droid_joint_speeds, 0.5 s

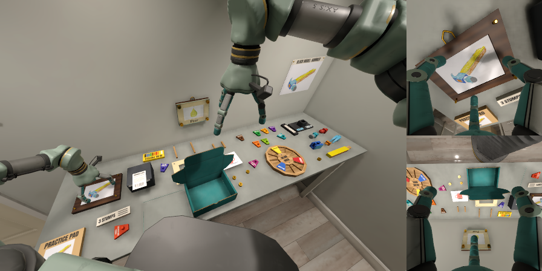R joints 117 14 -87 88 -107 124 124, 454 -13 464, 0 0 -100, 0 100 0, 142, tips 0 -82 147, 71 41 147, -71 41 147. L joints 75 83 -111 88 -108 64 -72, 339 589 51, 0 0 -100, 50 -87 0, 115, tips 0 65 146, 57 -33 147, -57 -33 147. Torso joints 433. Base. Camera 108 18 695, 73 13 -67, 17 -98 0

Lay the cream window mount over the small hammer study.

[0.00, 0.00, 0.00, 0.00, 0.00, 0.00, 0.00, 0.00, 0.000, 0.000, 0.000, 0.000, 0.000, 0.000, 0.000, 0.000, 0.000, 0.02, 0.01, 0.02, 0.02, -0.02, 0.04, -0.01, 0.18, 0.000, 0.004, 0.002, 0.002, -0.002, 0.000, -0.002, -0.002, 0.000, 0.000, 0.000, 0.000, 0.000]
